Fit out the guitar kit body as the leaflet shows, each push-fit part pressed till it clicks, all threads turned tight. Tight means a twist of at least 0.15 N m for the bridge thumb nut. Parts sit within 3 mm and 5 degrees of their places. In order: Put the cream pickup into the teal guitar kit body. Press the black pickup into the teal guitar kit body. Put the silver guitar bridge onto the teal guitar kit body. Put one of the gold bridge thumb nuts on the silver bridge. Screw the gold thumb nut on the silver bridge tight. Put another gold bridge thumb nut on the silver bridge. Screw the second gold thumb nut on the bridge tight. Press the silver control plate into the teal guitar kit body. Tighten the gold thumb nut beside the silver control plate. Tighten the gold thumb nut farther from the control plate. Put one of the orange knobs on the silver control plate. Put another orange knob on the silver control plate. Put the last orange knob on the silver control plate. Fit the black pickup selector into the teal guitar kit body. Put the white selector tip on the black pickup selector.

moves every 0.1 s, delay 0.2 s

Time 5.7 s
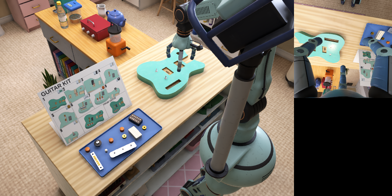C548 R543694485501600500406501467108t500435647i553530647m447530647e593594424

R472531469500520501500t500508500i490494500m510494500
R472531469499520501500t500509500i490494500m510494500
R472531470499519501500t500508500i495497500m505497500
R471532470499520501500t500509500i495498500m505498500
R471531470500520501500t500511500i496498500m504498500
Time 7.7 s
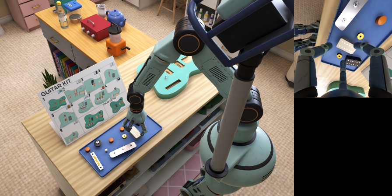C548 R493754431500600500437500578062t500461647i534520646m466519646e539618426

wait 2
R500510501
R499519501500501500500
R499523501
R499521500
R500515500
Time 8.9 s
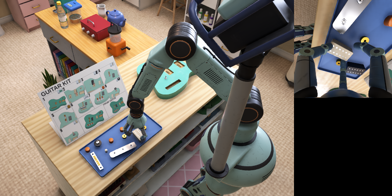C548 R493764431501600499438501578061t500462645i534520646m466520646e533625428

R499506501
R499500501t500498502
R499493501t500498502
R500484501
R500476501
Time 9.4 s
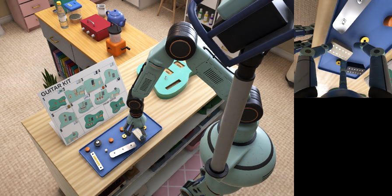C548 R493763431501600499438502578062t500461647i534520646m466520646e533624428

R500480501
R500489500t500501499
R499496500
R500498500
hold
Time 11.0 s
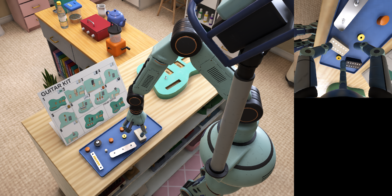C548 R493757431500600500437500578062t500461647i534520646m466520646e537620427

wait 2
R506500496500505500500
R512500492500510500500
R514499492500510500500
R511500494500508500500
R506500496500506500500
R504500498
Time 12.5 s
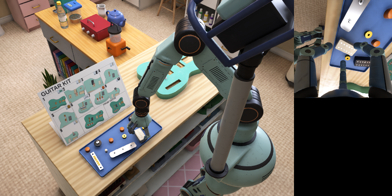C548 R499757428500600500450500587062t500461647i534520646m466520646e540618425

R500517500
R500515500
R500511500
R501507500
R500503500
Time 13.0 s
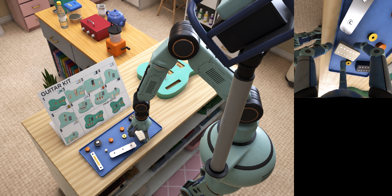C548 R499764428500600500451500587062t500461647i534520646m466520646e535622426

hold
R500501500
hold
hold
hold
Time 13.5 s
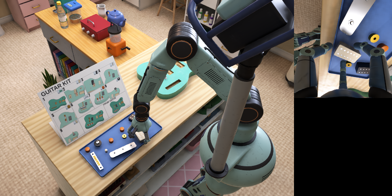C548 R499765428500600500451500587062t500461647i534520646m466520646e534623426

Rt500505500i496498500m504497500
hold
Rt500505500i496498500
Rt500505500i496497500m504498500
Rt500505500i496497500m504498500
Rt500505500i496498500m504498500
Rt500505500i496498500m504498500
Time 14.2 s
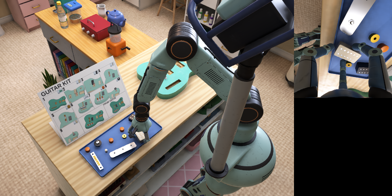C548 R499765428500600500451500587051t500467647i530517646m471517646e534623426

Rt500505500i496498500m504498500
Rt500505500i499499500m500500501
Rt500501500m501499500
Rt500508497i490494496m511494496
Rt500514493i480489491m520488490
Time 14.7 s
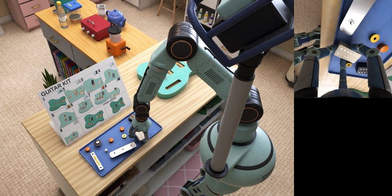C548 R499765428500600500451500587041t500474647i526515647m474515647e534623426

Rt500519491i475486487m525486486
Rm524487487
hold
R500499500i476488488
hold
Rm524488488
hold
R500498500
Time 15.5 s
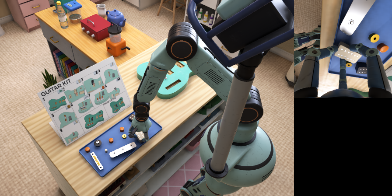C548 R499765428500600500451500587036t500477645i524513646m476513646e534623426

R500494500
R500486500
R500476500
R503467505
R507460515
R513466527500499500500t500516493i475489488
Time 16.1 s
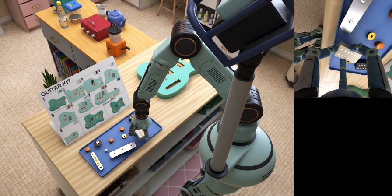C548 R499759428500600500451500587036t500477645i524513646m476513646e538619425

R519482539500498500500
R522494547500498499500
R523498549500498499500
R524498549
R524498549501498500500
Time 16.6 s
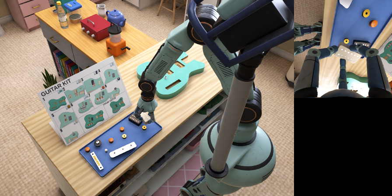C548 R507746444499600500449500586036t500477645i524514646m476513646e552610432

R524498549501498500500
R523498549501498500500
R523498550501498500500
R523499549501498500500m525489488
R523499549
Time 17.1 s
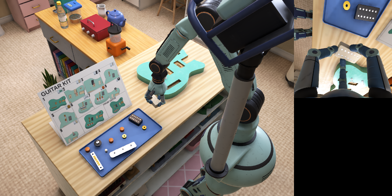C548 R519745471499600499446500584036t500477645i524514646m476513646e559610445

R524498549501498499500
R524498549
R523498549501498500500
R523499549501498500500
R523499550501498500500i474489487
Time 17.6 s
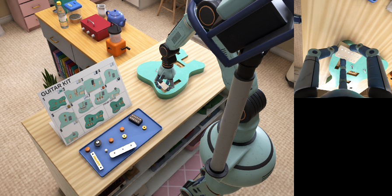C548 R532744497499600499443500582036t500477645i524514646m476514646e566612457

R523499549501498500500
R524498549501498500500
R524498549501498500500
R524498549
R523498549501498499500
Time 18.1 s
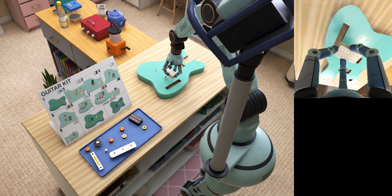C548 R544743524498600499440499580036t500477645i524514646m476514646e572619470

R523498548501498499500
R522503547501498500500
R521511544
R516518533501499500500i474490487m526489487
R508522517
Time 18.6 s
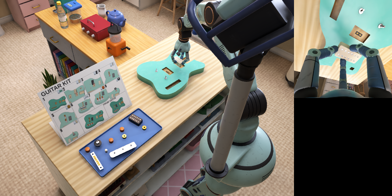C548 R557743551498600499437499578036t500477645i524514646m476514646e578630483

R502519504
R500512500
R500505500
hold
hold
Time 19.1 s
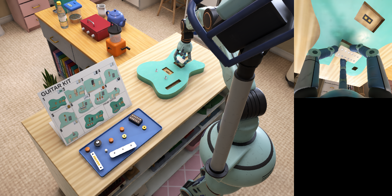C548 R562752560498600500436499577036t500478645i524515646m476514646e580640491

hold
R497504500505499499500
R495507500508499498500
R496506500506499499500
R499504500t500514494m527490487
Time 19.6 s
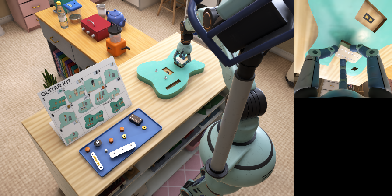C548 R561754560499600504436496577036t500478645i524515646m476514646e579640490

hold
hold
hold
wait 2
R500500501500501499500
hold
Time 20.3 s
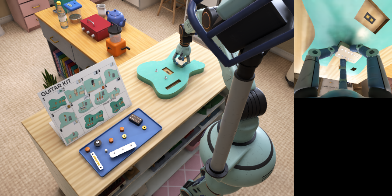C548 R560755560500600508435494576036t500478645i524515646m476514646e578639490

R500500500
R501500499
R500500498
R500501498499500500500
R500501500498500501500
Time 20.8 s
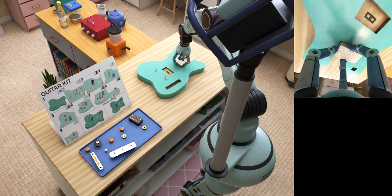C548 R561756560501600508436494577036t500478645i524515646m476514646e578639490

R501502501496500501500
R501503502496500502500
R501503502496500502500
hold
hold
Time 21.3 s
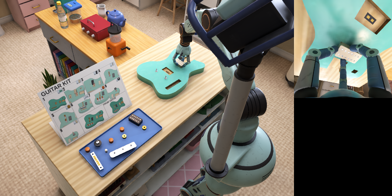C548 R561757560498600502436497577036t500478645i524515646m476515646e579641491

R499503500t500517492i468487482m532487482
R500506500t500528484i457479468m543479467
R500508501t500530482i455478464m545478464
R500508500m545478463
R500511500
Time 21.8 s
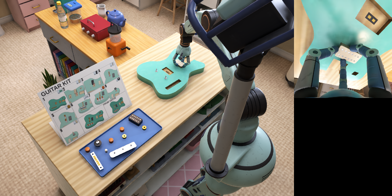C548 R561759561498600501436498577035t500479645i524514645m477514646e579644493

R500513500
R500513501t500531479i458476467m541475467
hold
R499508501
R500504500
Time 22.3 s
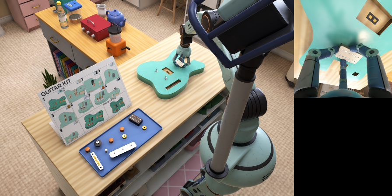C548 R561759560498600502436497577034t500479644i524514645m477514645e579644493

R500503500
hold
hold
R500500501
R500497501
hold
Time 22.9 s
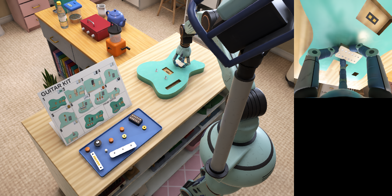C548 R561759560498600501436497577034t500479644i524513645m477513645e579644493

hold
R500498500t500517492i476486488m524487488
R500499500t500501500i499500500m501500500
Rt500498500i501501500m499501500
R500498500t500497500i503502500m497502500
R500498500t500488500i508505500m492505500
R500496500t500485501i509506500m490506500
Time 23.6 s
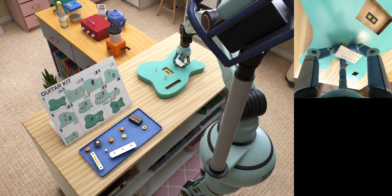C548 R561759560498600501436498577039t500476645i526514646m475514646e579644493

R500486500i506505500m493504500
R498474497t500495501i502502500m497502500
R491469486500499500500m500500501
R483472473499498500500t500500501i500500501
R477484463499498499500
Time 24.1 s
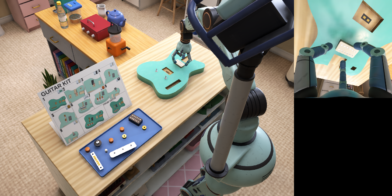C548 R560750560498600501436498577062t500461646i534520646m466519646e579640491

R473496457499497499500
R471502455500497500500
R471502455500497500500
R471502454499497500500
R472502455499497500500
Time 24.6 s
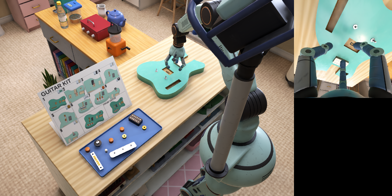C548 R547745538499600502432498574062t500461647i534520647m466519647e573626478

R472502455499497500500
R472502455499497500500
R471502455499497500500
R471503455499496500500
R471503456499496500500
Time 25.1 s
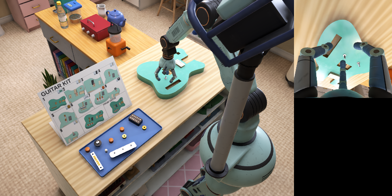C548 R531746513499600501428499570062t500461647i534520647m466519647e565619467

R471502455499497500500
R471502455499497501500
R472502456500497501500
R472502456500497500500
R472502455499497500500
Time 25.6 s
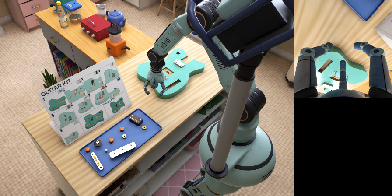C548 R515748489499600501424499565062t500461647i534520647m466519647e556616455

R472503455499497500500
R472504456499497500500
R471506456499497500500
R473509459499497500500
R483514472
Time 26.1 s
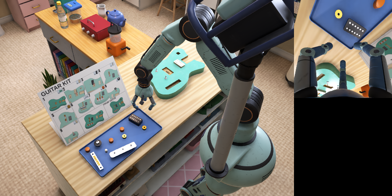C548 R500750464500600501420500560062t500461647i534520647m466519647e548617443

R492517487499499501500
R498513497
R499507500
hold
hold
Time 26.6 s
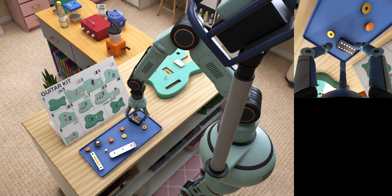C548 R494756454500600500419500558062t500461647i534520647m466519647e540621438

R501500500
hold
hold
hold
R500508501
R500515501
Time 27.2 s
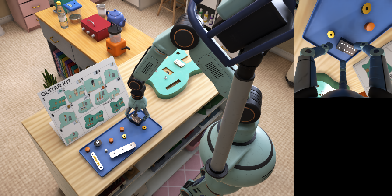C548 R494757454500600500419500558062t500461647i534520647m466519647e539622439

R500517501
R500515500
R500511500
R500507500
R500504500
